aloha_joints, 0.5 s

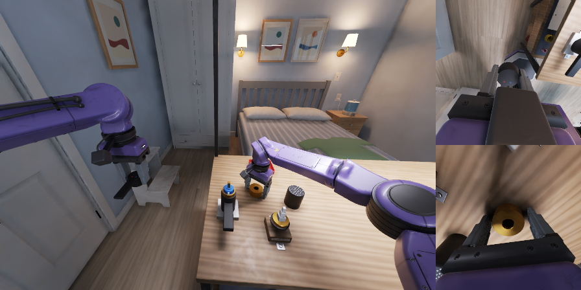R joints 111 22 65 69 84 98 -129, 604 -133 16, 0 0 -100, 64 77 0, 76. L joints 165 42 36 101 -6 -111 70, 444 259 211, 0 0 -100, 0 -100 0, 41. Torso joints 560. Base. Camera 141 6 502, 87 5 -50, 6 -100 0
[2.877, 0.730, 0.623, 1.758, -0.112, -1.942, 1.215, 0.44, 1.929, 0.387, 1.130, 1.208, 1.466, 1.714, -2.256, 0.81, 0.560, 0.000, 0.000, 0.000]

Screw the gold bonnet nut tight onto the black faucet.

[2.879, 0.731, 0.622, 1.759, -0.111, -1.942, 1.216, 0.33, 1.962, 0.382, 1.131, 1.197, 1.473, 1.752, -2.302, 0.49, 0.560, 0.000, 0.000, 0.000]
